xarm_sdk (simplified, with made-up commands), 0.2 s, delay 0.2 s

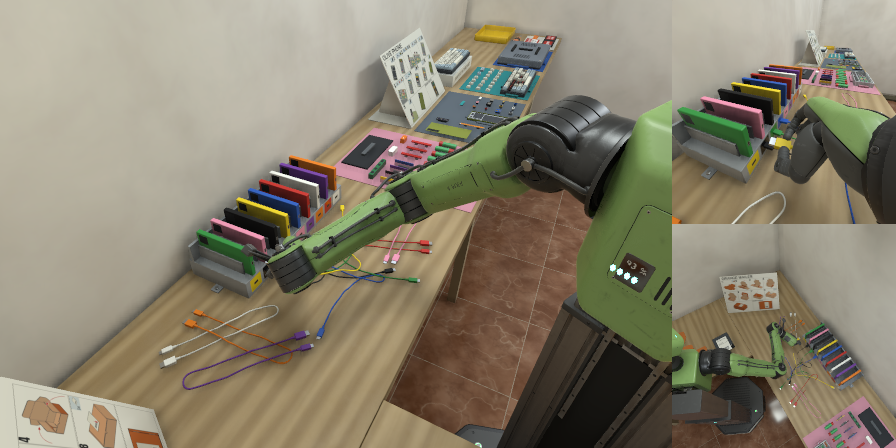R 315 -579 111, 23 -51 -83, -85 -53 9, 4, tips 17 34 106, 19 61 108, 7 46 62, -10 44 56. Base. Camera 579 79 789, -43 -65 -63, -83 56 -2
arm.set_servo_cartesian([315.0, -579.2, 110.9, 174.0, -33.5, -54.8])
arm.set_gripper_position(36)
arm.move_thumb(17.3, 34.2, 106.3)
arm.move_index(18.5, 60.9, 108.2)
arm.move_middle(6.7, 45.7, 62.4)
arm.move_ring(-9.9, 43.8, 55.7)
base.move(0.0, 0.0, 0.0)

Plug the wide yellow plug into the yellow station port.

arm.set_servo_cartesian([316.0, -577.9, 92.8, 175.4, -31.7, -57.8])
arm.set_gripper_position(0)
arm.move_thumb(18.5, 42.2, 102.4)
arm.move_index(19.9, 51.9, 103.7)
arm.move_middle(6.8, 45.5, 61.8)
arm.move_ring(-9.9, 43.8, 55.8)
